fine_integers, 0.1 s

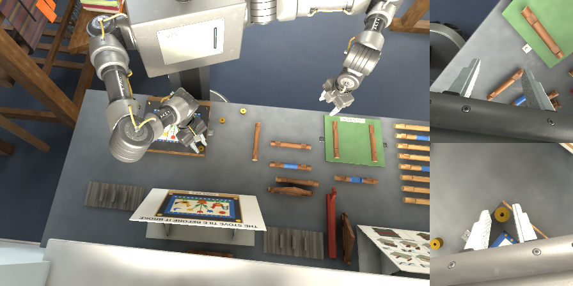R 381 -48 84, 37 23 -90, 51 -86 -1, 34. L 377 468 182, 0 0 -100, 98 19 0, 63. Base. Camera 777 -99 1179, -34 10 -94, 25 97 1
38073,-4765,8386,-28392,-7836,-6404,3352,37653,46825,18192,-20027,-24184,35,6267,0,0,0

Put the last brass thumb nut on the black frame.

38072,-4757,8388,-28415,-7834,-6386,3352,37657,46829,18191,-20027,-24185,33,6267,-110,1,-129
